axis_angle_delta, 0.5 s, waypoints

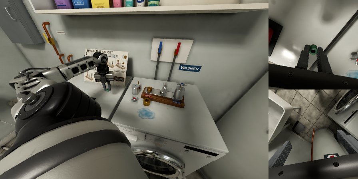R 358 -310 420, 0 0 -100, 0 100 0, 110. L 224 578 100, 0 0 -100, 86 -51 0, 19. Base. Head 55 38. Camera 90 70 474, 46 64 -61, 82 -58 0

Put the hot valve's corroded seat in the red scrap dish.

right position: 0.0 0.0 0.0
left position: -15.1 7.4 -2.0; rotation: 0.57 0.82 0.04 0.2; gripper: 0.0
base: 0.0 0.0 0.0
